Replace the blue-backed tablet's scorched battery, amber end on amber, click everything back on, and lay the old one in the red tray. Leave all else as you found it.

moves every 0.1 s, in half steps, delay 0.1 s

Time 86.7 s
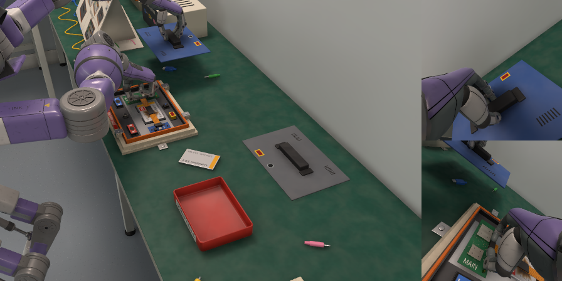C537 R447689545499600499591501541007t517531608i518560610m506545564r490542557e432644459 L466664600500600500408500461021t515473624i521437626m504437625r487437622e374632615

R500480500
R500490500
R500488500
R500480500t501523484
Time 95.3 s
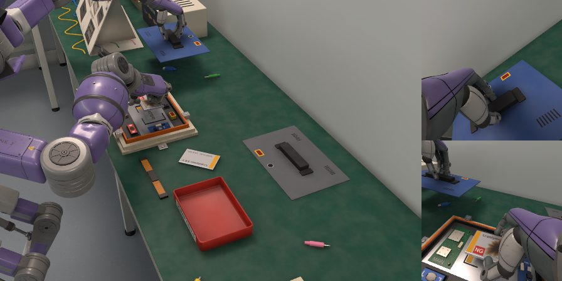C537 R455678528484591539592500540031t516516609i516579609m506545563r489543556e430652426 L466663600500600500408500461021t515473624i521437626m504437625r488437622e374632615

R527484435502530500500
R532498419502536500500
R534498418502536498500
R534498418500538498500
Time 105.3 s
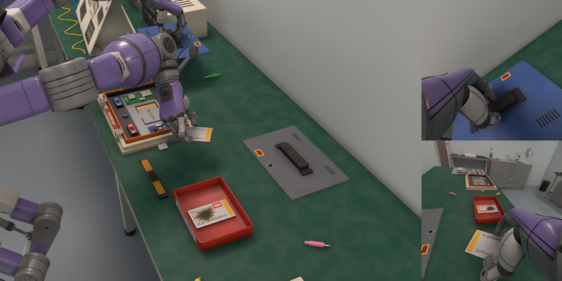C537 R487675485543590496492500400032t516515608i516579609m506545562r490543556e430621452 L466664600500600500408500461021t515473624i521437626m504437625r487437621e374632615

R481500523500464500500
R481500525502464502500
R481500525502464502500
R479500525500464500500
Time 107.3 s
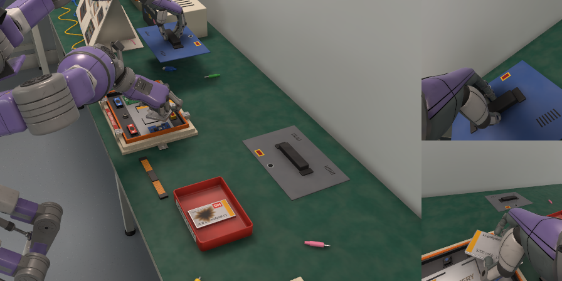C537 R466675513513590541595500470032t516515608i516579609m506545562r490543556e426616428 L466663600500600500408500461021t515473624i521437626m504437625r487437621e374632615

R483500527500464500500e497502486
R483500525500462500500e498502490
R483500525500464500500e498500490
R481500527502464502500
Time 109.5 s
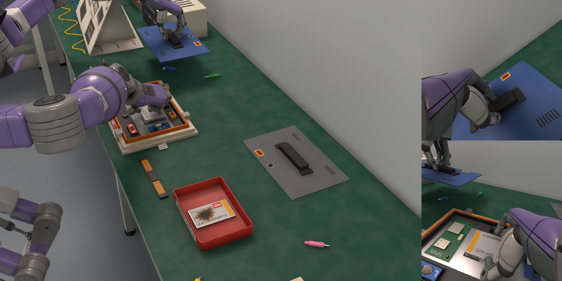C537 R454687529482590540591500541032t516515608i516579609m506545562r490543556e429626427 L466663600500600500408500461021t515473624i521437626m504437625r487437621e374632615

R500508500
R500508500
R500506498
R500506498
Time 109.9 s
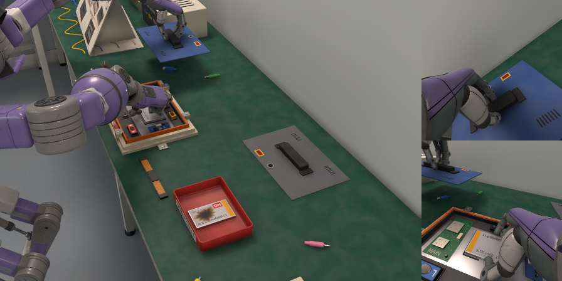C537 R454688529482590540591499541032t516515608i516579608m506545562r490543556e429627427 L466663600500600500408500461021t515473624i521437626m504437625r487437621e374632615

R500506500
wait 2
R500504500t499505499i500494499
R500500500t501500500i500499500
R500494500t500499501i500501501
R500488498t500498503i500502503
Rt499498503i499503505
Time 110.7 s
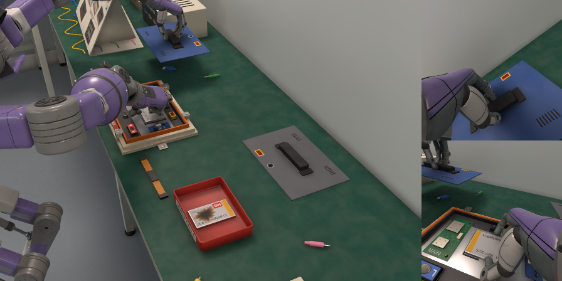C537 R454688529482590540591500541032t517515608i516579609m506545562r490543556e429627427 L466664600500600500408500461021t515473624i521437626m504437625r487437621e374632615

R498492500t499494508i499506509m500499504r500499504
R500478502i499504507m500498507r500497506
R500462500m500499508r500497507e492470496
R500470500m500499507r500499506 Lt501485496r501501500
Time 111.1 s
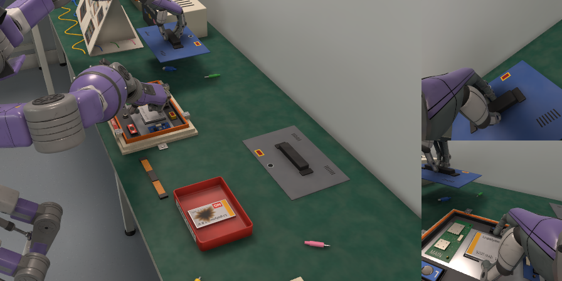C537 R454685529482590540591500541040t515509616i515585617m506544566r490541559e429625427 L466663600500600500408500461021t515473624i521437626m504437625r487437621e374632615

R498490500m500500505r500500504
Rr500501503
Rm500500502r500500502
Rt500502497i500497496
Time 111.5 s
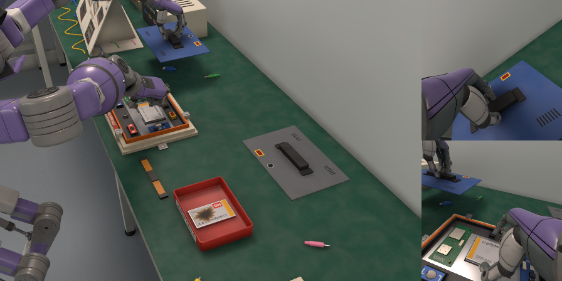C537 R454681529482590540591499541041t516508617i515585618m506543573r490540565e428622427 L466663600500600500408500461021t515473624i521437626m504437625r488437621e374632615

R500502500t501509489i501492489
R500504500498502500500t501512490i501489490
R500508502t501511492i501490493
R500510502498500500500t501508497i501492498
R502512500t500501499i500499499
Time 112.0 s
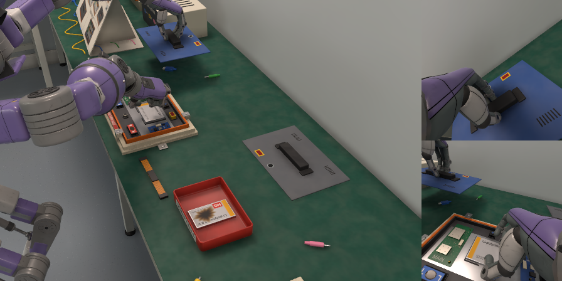C537 R454682529483590539591500541024t516519607i516574608m506543574r490540566e428622427 L466663600500600500408500461021t515473624i521437626m504437625r488437621e374632615

R502512500t500503499i500497499m500500498r500500498
R500510500t500500501i500498500m500501500r499500500
R500510502t500501500r500500501
R500510502i500499500m500500501r500500501
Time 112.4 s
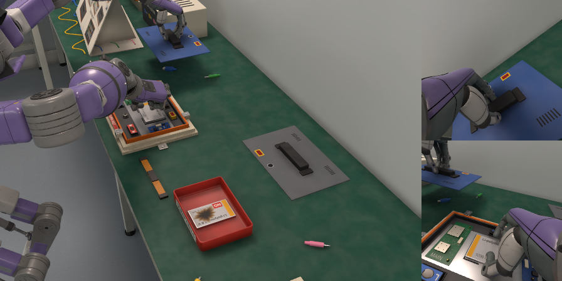C537 R454684529483591539591500541018t517523606i517570607m506543573r490540565e428623428 L466663600500600500408500461021t515473624i521437626m504437625r488437621e374632615

R500510500t501505499i501496499m500500499r500500498
R500508500t500501500i500499500m500500501r500500499
R500508500t500504499i500496499m500500499r500500499
R500512502t500499500i499502501m500500501r500500501
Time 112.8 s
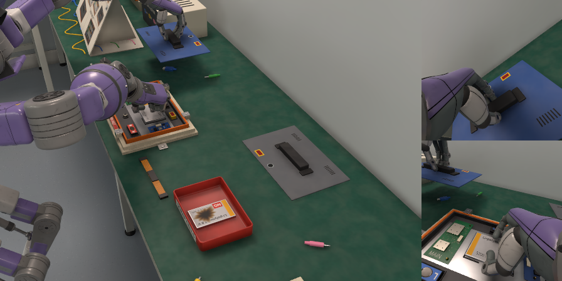C537 R454686529483591539591500541014t517526606i518567607m506544573r490540565e429625428 L466663600500600500408500461021t515473624i521437626m504437625r488437621e374632615

R498516500r500500501
R496514498
R496510496
R502512496t500499501
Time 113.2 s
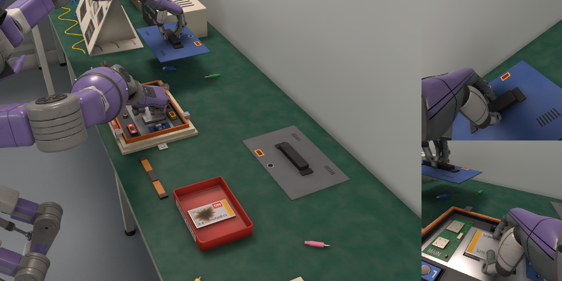C537 R454689529483590539591500541015t517526606i517568607m506544574r490540566e429626428 L466663600500600500408500461021t515473624i521437626m504437625r488437621e374632615

R508512498
R504514504
R498514508
R498516504t498499502i500502502
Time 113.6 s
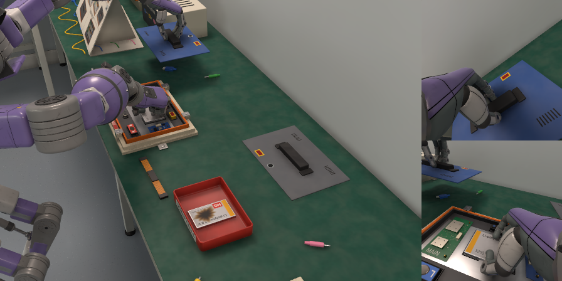C537 R455689529483590539591500541016t519525606i517568607m506544574r490540566e429627428 L466663600500600500408500461021t515473624i521437626m504437625r488437621e374632615

R498518500t498499502
R498518498t497499502
R498516498i499503502
R498508500t497498503
R498498500
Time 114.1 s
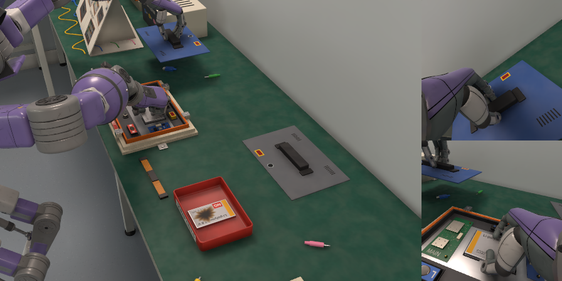C537 R455689530483590539591500541015t518526605i518568607m506544574r490540566e429627428 L466663600500600500408500461021t515473624i521437626m504437625r488437621e374632615

R500486500t496497503
R500474498e494476498
R500464498t500500499i500499499
R500464500t502501498
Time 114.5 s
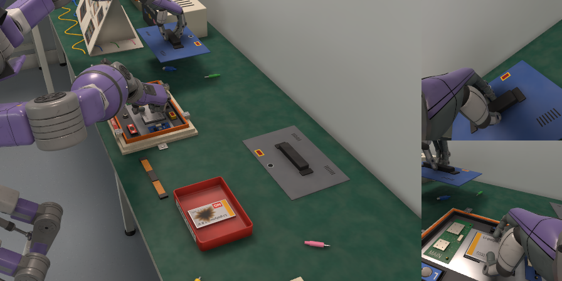C537 R454686530482591539591500541018t515524609i517571609m506544574r490540566e429624428 L466663600500600500408500461021t515473624i521437626m504437625r488437621e374632615

R500478502
R500492500i500499500
Ri500499500
hold
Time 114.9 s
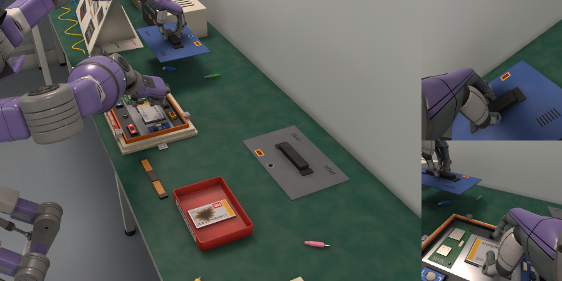C537 R454681530482591539591500541017t516525607i517569608m506544574r490540566e428621428 L466663600500600500408500461021t515473624i521437626m504437625r488437621e374632615

R500498496
R503488480
R506480456
R509482424
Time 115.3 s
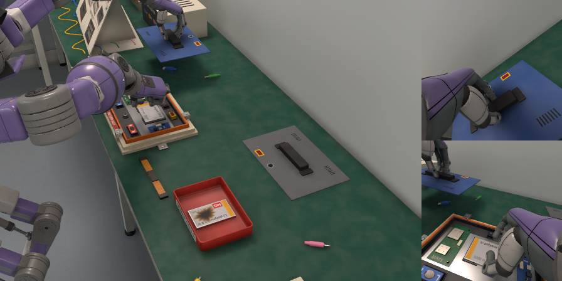C537 R455680527483591539591500541016t517525607i517569608m506544574r490540566e427621426 L466664600500600500408500461021t515473624i521437626m504437625r488437621e374632615

R512492399e462496410
R513500387e454500406
R511502387
R511502387
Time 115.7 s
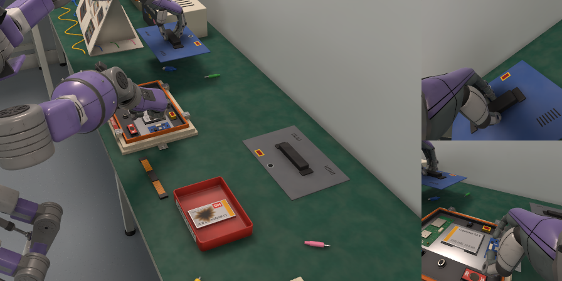C537 R457678506483590539591500541016t517525607i517569608m506544574r490540566e420620409 L466663600500600500408500461021t515473624i521437626m504437625r488437621e374632615

R513500385
R513500387
R511502389e439520437
R511510393
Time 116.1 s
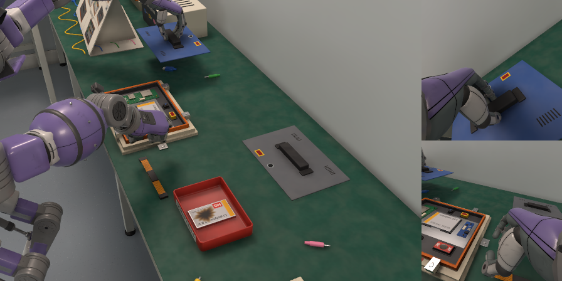C537 R460678482483590539591500541016t517525607i517569608m506544574r490540566e408625391 L466663600500600500408500461021t515473624i521437626m504437625r488437621e374632615

R512522405
R507542440
R503554476
R500538498
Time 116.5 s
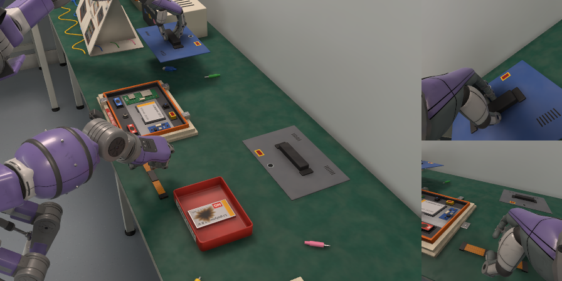C537 R462684465483590539591500541016t517525607i517569608m506544574r490540566e398631382 L466663600500600500408500461021t515473624i521437626m504437625r488437621e374632615

hold
R500500500
hold
R500502500
R502510500500498500500
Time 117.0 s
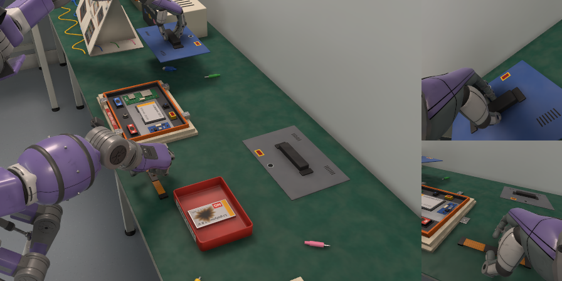C537 R462688465483590539591500541016t517525607i517569608m506544574r490540566e398633382 L466663600500600500408500461021t515473624i521437626m504437625r488437621e374632615

R504520500
R506524498500498500500
R506522498500498500500
hold
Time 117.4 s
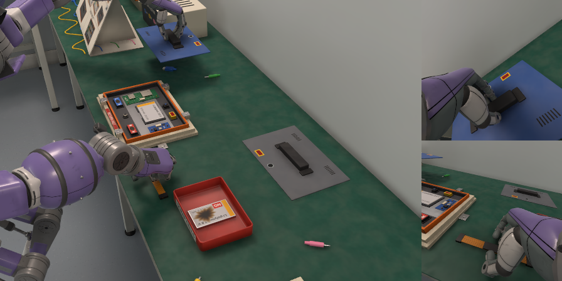C537 R463692465482590539591500542016t517525607i517569608m506544574r490540566e399634382 L466663600500600500408500461021t515473624i521437626m504437625r488437621e374632615

R500504500
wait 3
Rt501502500i501497500
Rt501505500i501495500
Ri501495500
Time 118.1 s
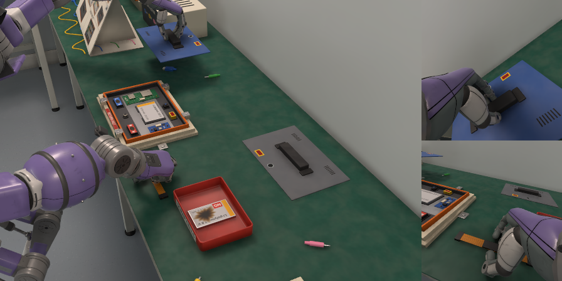C537 R463693465482590539591500543015t517526607i517568608m506544574r490540566e400635382 L466663600500600500408500461021t515473624i521437626m504437625r488437621e374632615

Ri500495500
Rt500502500i500495500
Ri500495500
Rt500502500i501495500
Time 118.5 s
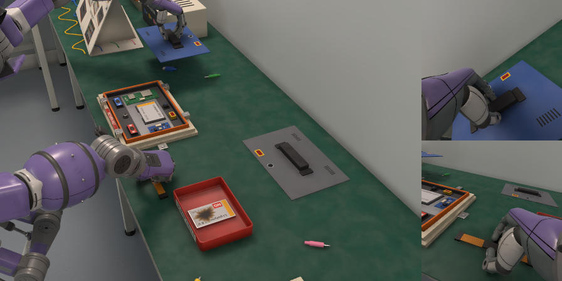C537 R463693465482590539591500543007t518530607i518561608m506544574r490540566e400635382 L466663600500600500408500461021t515473624i521437626m504437625r488437621e374632615

Rt500503500i501495500
Rt500504500i501495500
Rt500500499i500499499
Rt500503497i500497497m500500498r500500499
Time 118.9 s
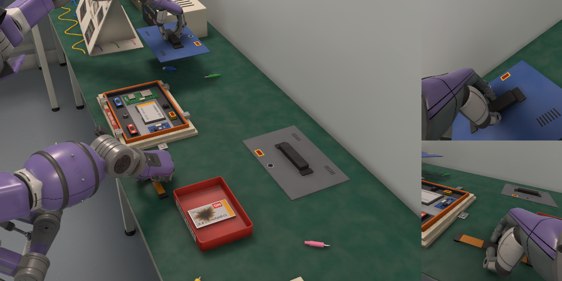C537 R463692465482590539591500542004t518532607i519558609m506544574r490540566e400635382 L466663600500600500408500461021t515473624i521437626m504437625r488437621e374632615

Rm500500497r500500497
Rt500504498i500496498
Rt500503499i501495498m500500497r500500497
Rm500500497r500500497
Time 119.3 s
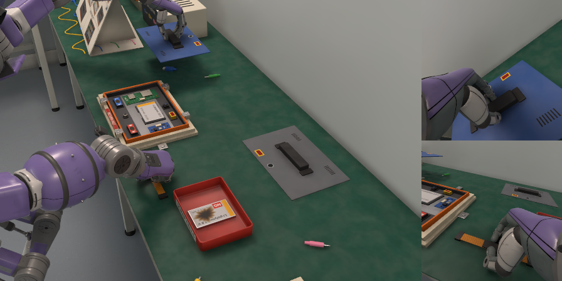C537 R463692465482590539591500543004t518532607i518559608m506544571r490540563e400635382 L466663600500600500408500461021t515473624i521437626m504437625r488437621e374632615

Rm500500497
hold
R500500500m500500497r500501498
R500492500
R500482500
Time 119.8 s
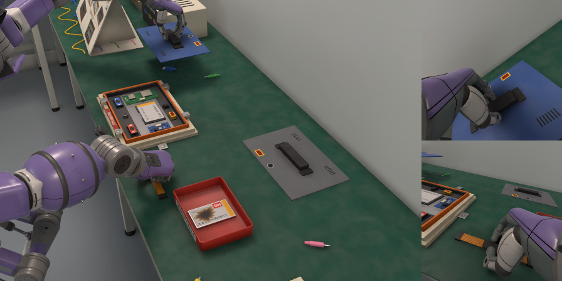C537 R463692465482590539591500542004t518532607i518559608m506544568r490540560e400635382 L466663600500600500408500461021t515473624i521437626m504437625r488437621e374632615

R500466500e496482500 Le500502500
R500458500
R500470502
hold
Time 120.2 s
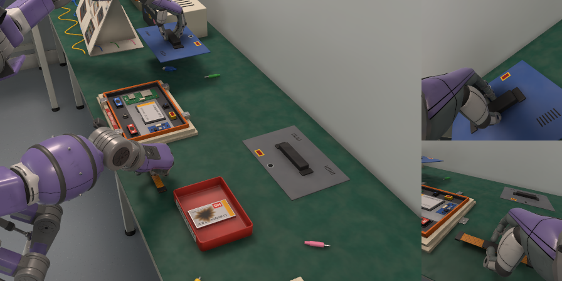C537 R463686465482590539591500542004t518532607i518559608m506544566r490541559e399632382 L466663600500600500408500461021t515473624i521437626m504437625r488437621e374632615

R500500500
hold
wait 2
R498476508
R497458520
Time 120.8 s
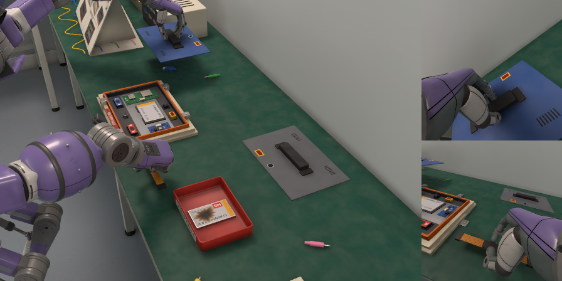C537 R463685465482590539591500543004t518532607i518559608m506544566r490541559e399632382 L466663600500600500408500461021t515473624i521437626m504437625r488437621e374632615

R494464552
R490488583
R488498599e552468552
R486500601
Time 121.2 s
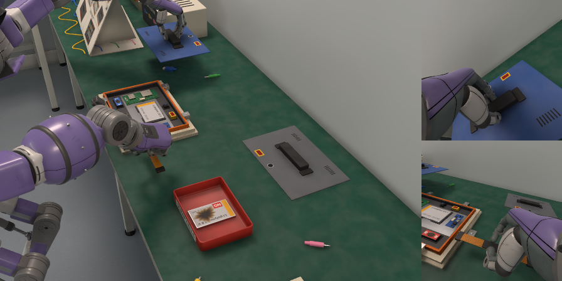C537 R462679475482591538590500543004t518532607i518559608m506544566r490541559e403628386 L466663600500600500408500461021t515473624i521437626m504437625r488437621e374632615

R488500599
R488500601
R488500601e549480574
R486500599e545482578
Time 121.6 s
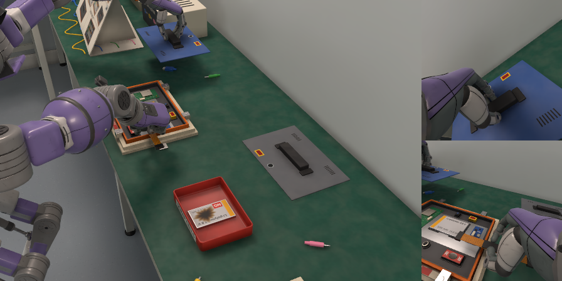C537 R459679497482591538590500543004t518532607i518559608m506544566r490541559e415623400 L466663600500600500408500461021t515473624i521437626m504437625r488437621e374632615

R486498601e544488584
R486500599e538492582
R488506593
R489514581
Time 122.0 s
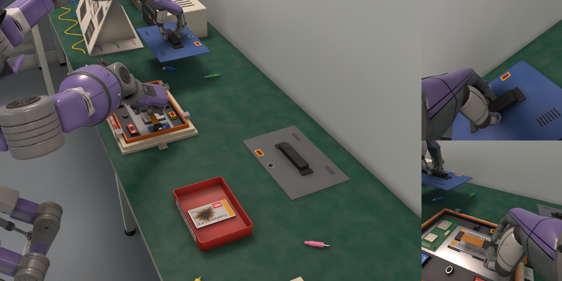C537 R456679518481591538590500543004t518532607i518559608m506544566r490541559e424619417 L466664600500600500408500461021t515473624i521437626m504437625r488437621e374632615

R494526548
R499534516
R500524500
R500508500
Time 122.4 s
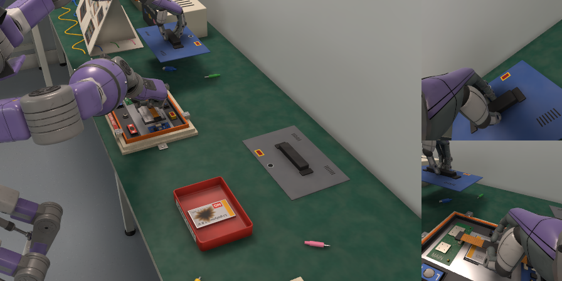C537 R455684529482591538590500543004t518532607i518559608m506544566r490541559e428623428 L466663600500600500408500461021t515473624i521437626m504437625r488437621e374632615

R500500500
hold
hold
R500504500
R500508500
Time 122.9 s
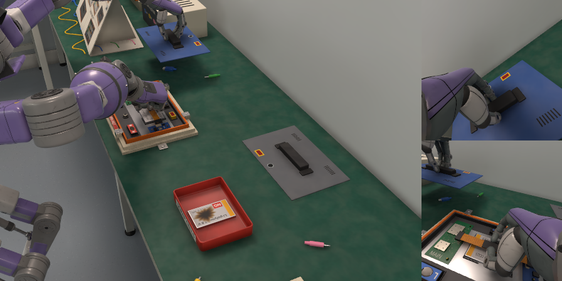C537 R455685529482590539590500543004t518532607i518559608m506544566r490541559e428623428 L466663600500600500408500461021t515473624i521437626m504437625r488437621e374632615

R500510500
R500510500
R500508500
R500508500
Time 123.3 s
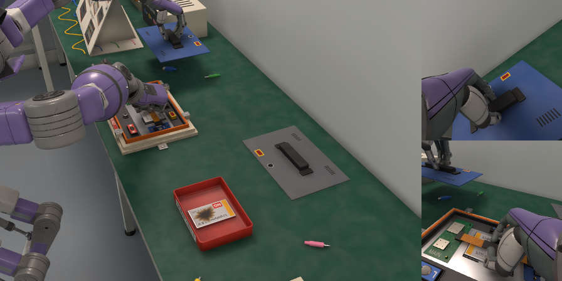C537 R455687529482590538590500543004t518532607i518559608m506544566r490541559e429625428 L466663600500600500408500461021t515473624i521437626m504437625r488437621e374632615

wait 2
Rt500502498i501496498
R500500498t500501500i500499500
Rt500499500i500501500
R500500500t500498500i500502500
Rt500497500i500503500 Lt499486496
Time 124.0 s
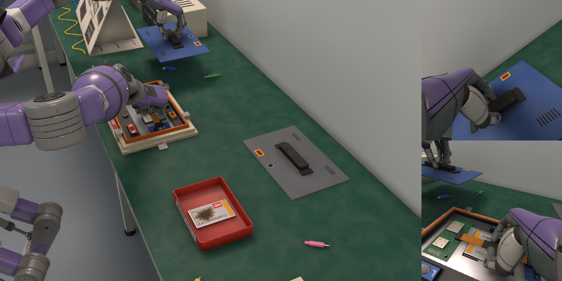C537 R455688529482590538590500543005t518532607i518559608m506544566r490541559e429625428 L466663600500600500408500461021t515473624i521437626m504437625r488437621e374632615

R500496500t500496500i499506500m500500502r500500502
R500488500t500498500m500500505r500499504
R500480500i499503499m500500506r500499505
R500486500m500500505r500499505e496484498
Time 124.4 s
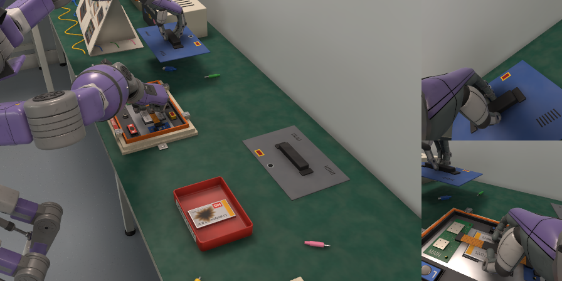C537 R455686529482590539590500543011t518528607i518565608m506544569r490540562e429625428 L466663600500600500408500461021t515473624i521437626m504437625r488437621e374632615

Rm500500503r500500503
Rm500500502
Rt499501499r500500501
Rt499503499i500497500m500500501
R498500502500502500500t500505499i501495500
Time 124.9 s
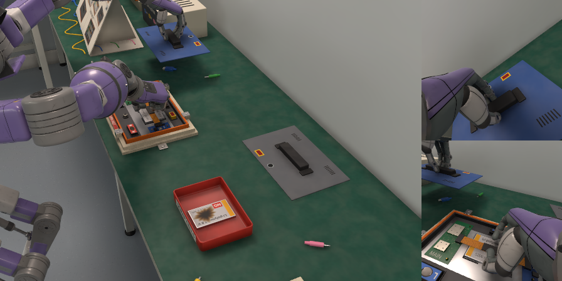C537 R455685529482590539590500543011t518529607i517565608m506543574r490540566e428623428 L466663600500600500408500461021t515473624i521437626m504437625r488437621e374632615

R498500502500504500500t500505500
Ri500495500
Ri500495500
Rt500501500i500495500
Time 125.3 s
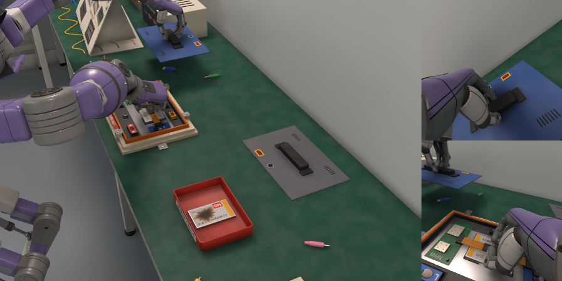C537 R455685529482590539591500541003t518534606i518559608m506543574r490540566e428623428 L466663600500600500408500461021t515473624i521437626m504437625r488437621e374632615

Rt500502500i501495500
R500508500t500503500i501495500
R500518500t500503500i501495500
R500520500t500503500
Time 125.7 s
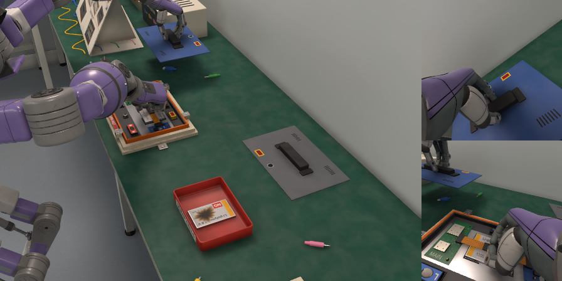C537 R454686529482590539591500541000t517536606i519553608m507543574r490540566e428623428 L466663600500600500408500461021t515473624i521437626m504437625r488437621e374632615

R500516500t500503500
R500518500
R500524500t500503501
R500528500t499503501
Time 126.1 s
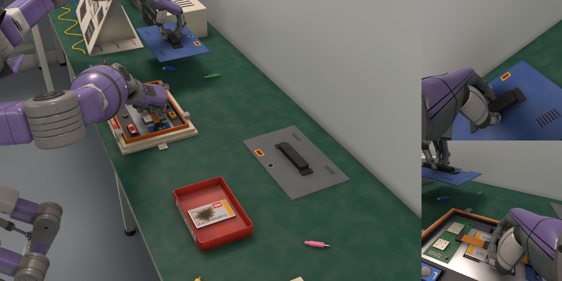C537 R455687530483590540591499541000t518539605i520551607m506543574r490540566e429625428 L466663600500600500408500461021t515473624i521437626m504437625r488437621e374632615

R500532498
R500532498
R500528500
R500506500t499498501i500500501
